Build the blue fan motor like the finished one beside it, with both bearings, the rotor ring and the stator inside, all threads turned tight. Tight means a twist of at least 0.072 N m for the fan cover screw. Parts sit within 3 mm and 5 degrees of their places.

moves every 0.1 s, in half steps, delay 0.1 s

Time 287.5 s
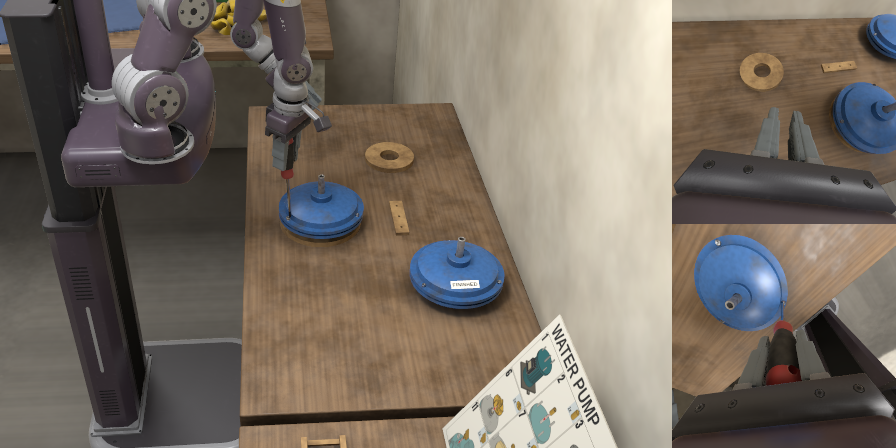C538 R480726590492599506441500419033e468602575 L494732662569570482474500403017e456623674

R501502499500620500500
R500502497499622499500
R500502497497620500500
R500502497499620501500
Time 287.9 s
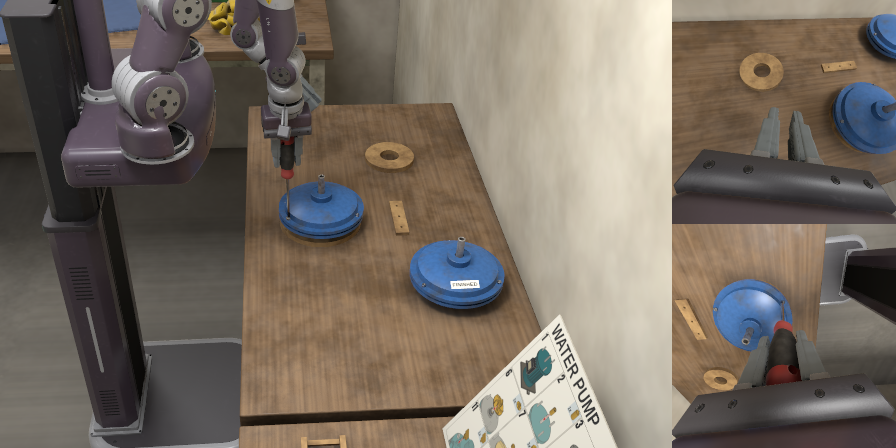C538 R482726590501599511400502493033e466601573 L494732662569570482474500403017e456623674

R500502494499618501500
R500502494500610500500e495500511
R501502496500598500500e498500514
R500498497500596500500e435522466
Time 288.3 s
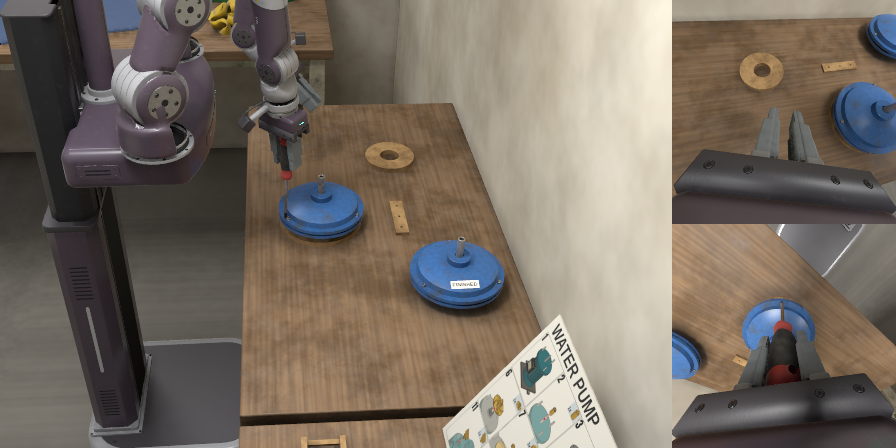C538 R482726590508599507428501570033e464601576 L494732662569570482474500403017e456623674

R500496497500606500500e441518469
R491488495501634501500
R484490499506662505500e449512482
R475496501507668507500e477510498
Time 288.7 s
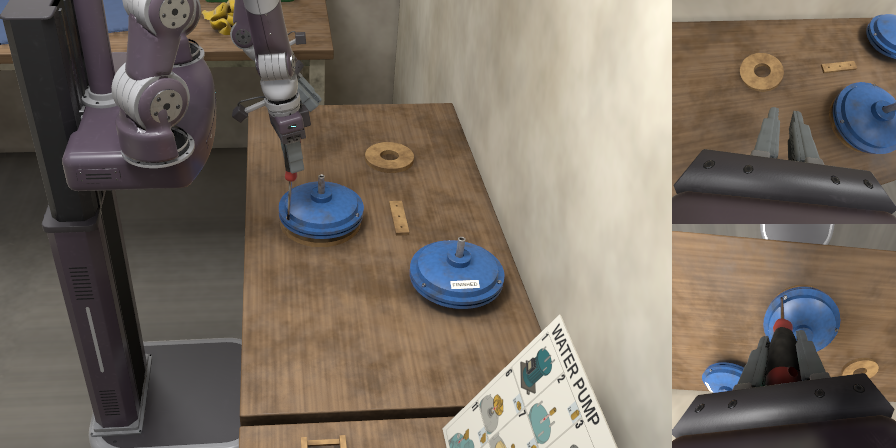C538 R485726588514599499483503598033e459603574 L494732662569570482474500403017e455623673

R487500499503638503500e503504508
R497500494500622500500
R497500494500618500500
R494500495500616500500e513502507
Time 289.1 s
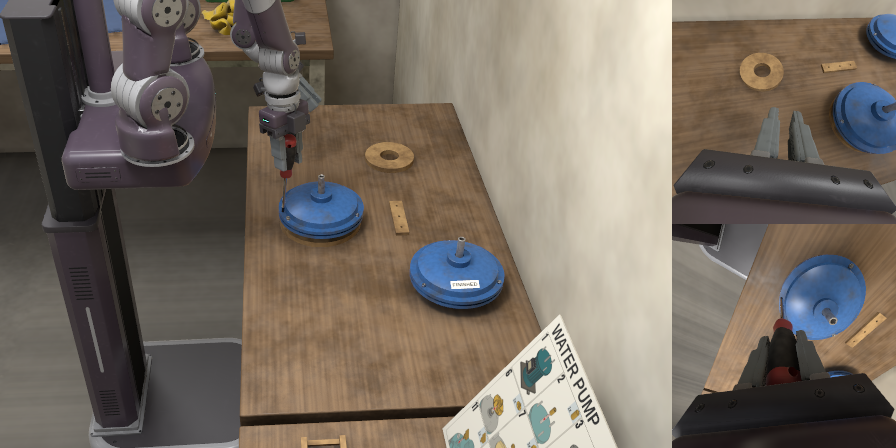C538 R482726588506599491577501564033e457605574 L494732662569570482474500403017e455623674

R493500496499618499500
R494498497499618499500
R497500500500620497500
R500500503503606497500e498508482 Le497500497
